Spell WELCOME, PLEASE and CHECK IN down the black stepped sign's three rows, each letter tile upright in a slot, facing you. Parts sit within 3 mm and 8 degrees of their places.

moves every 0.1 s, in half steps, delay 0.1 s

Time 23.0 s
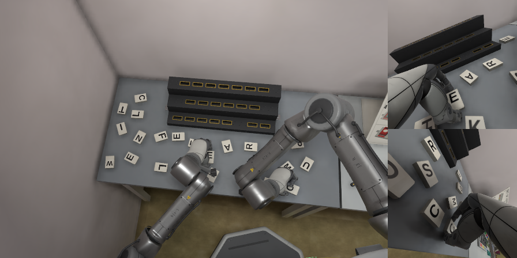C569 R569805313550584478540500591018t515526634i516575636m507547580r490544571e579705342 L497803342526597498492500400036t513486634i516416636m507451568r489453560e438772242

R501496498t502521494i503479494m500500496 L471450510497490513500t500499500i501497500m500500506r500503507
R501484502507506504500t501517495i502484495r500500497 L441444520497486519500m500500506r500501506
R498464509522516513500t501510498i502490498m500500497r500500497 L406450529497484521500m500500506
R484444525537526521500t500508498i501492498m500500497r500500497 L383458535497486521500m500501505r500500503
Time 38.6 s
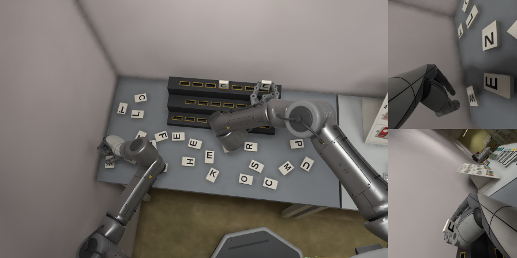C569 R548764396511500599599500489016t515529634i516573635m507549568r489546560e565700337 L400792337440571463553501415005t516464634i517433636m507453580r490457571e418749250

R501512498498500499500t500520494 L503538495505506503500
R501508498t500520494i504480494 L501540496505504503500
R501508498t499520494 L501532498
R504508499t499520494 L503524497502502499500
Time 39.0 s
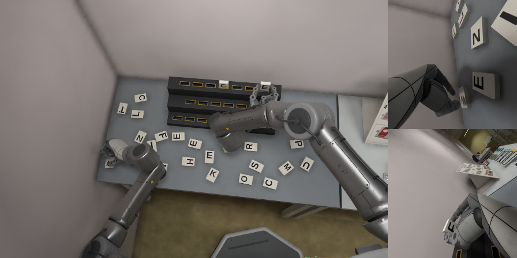C569 R548766396511501599599499489016t515529634i517573635m507549568r489546560e565702336 L400800337437570467550504414005t516464634i517433636m507453580r490457571e419752248

R504508499t499520494 L508512506
R503506497t500520494i502480494 L515504517
R501504498t500520494 L527502530
Rt500520494 L533502541
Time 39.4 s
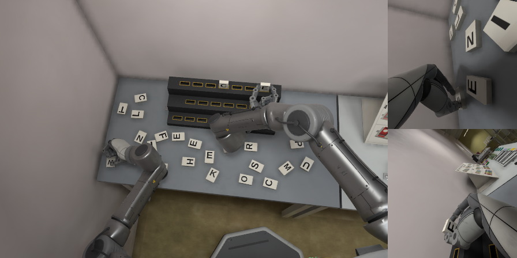C569 R548768395511501599599499489016t515529634i517573635m507549568r489546560e564704336 L402802339437570467550504413007t516466634i517433636m507453580r490457571e421753249

Rt500520494 L539502548t500498500
Rt500520494 L539502546t500497500e528506553
Rt500520494 L533502539
Rt500520494 L527502532t501496500
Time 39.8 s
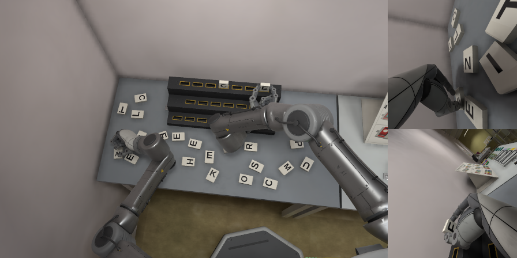C569 R548769396511501599599499489016t515529634i517573635m507549568r489546560e564705336 L409802349437570467550504413007t516466635i517433636m507453580r490457571e426755258

Rt500520494 L517500518
Rt500520494 L510498508t501496499
Rt500520494 L504490499
Rt500520494 L502480499
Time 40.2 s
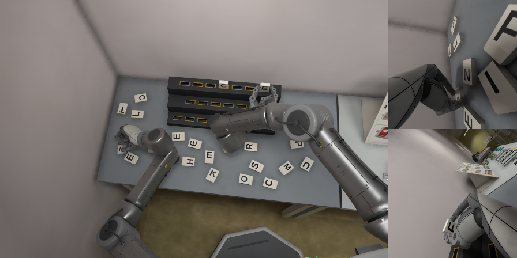C569 R548768396511501599599499489016t515529634i517573635m507549568r489546560e564704336 L411802352437570467550504413005t516463635i517433636m507453580r490457571e429755263

Rt500520494 L501478498t500501500
Rt500520494
Rt500520494
Rt500520494 Lt500501500
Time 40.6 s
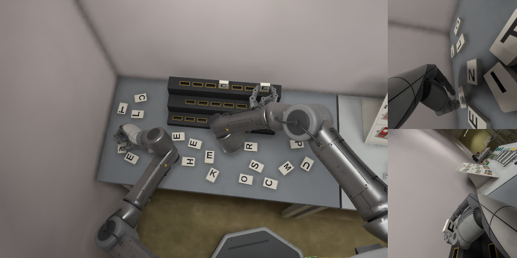C569 R548768396511501599599499489016t515529634i517573635m507549568r489546560e564704336 L411799352437571467550504413004t516463634i517433636m507453580r490457571e428755263

Rt500518495i502482495 Lt500501500
R504504499t500508498i501492498 L500480506493504489500t499505500i499496500
R503510497t500499500i500501500 L498456517485510475500t499508500i500493500
R503510497 L498438546482520457500t498510500i499490500
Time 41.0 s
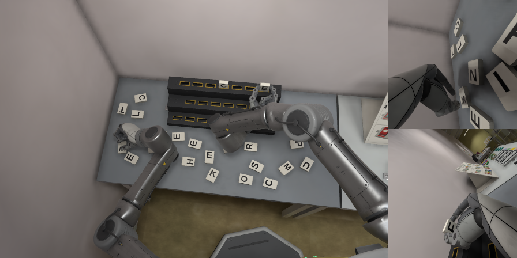C569 R548769396511501599599499489017t515528634i517573635m507549568r489546560e564705336 L411797353440573466548499412008t516466634i516431636m507453580r490457571e428754263

L498436579485530444500t499509500i500490500
R501498487t500500499i501500500 L501446605496536437500
R500498475t500500499i501500500 L504466617508538436500
R508486459t500501500i500500499 L507490606522536441500
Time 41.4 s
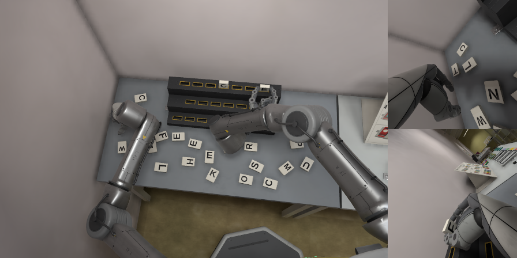C569 R548770394510501599599499490020t515527634i518575636m507549568r489546560e564706335 L412787371465589470523477405023t514476634i516420636m507453580r490457571e425743272

R519468445t500499501i499500500m500499502r500499502 L508508585533532446500
R543448437m500499506r500499505e509436512 L509520551536524457500
R569436432r500499506e504412509 L510522522533518469500
R587434436m499500506r500499506e512410507 L507518504522510482500
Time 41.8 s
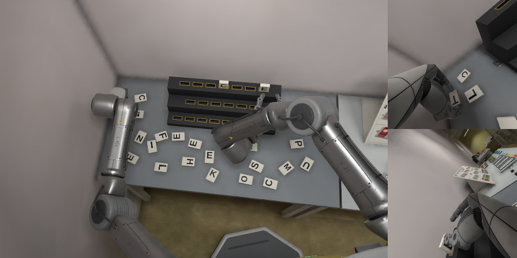C569 R553763383509501600600499491020t515526634i517575635m507548571r489545563e566698337 L414790388494600493496493400024t514476634i516420636m507453580r490457571e428739279

R591438445m499500506r500499506e523424508
R581450460m500499506r500499505e522444507
R565462473i499500500m500499504r500499503e520462505
R539478484m500500502
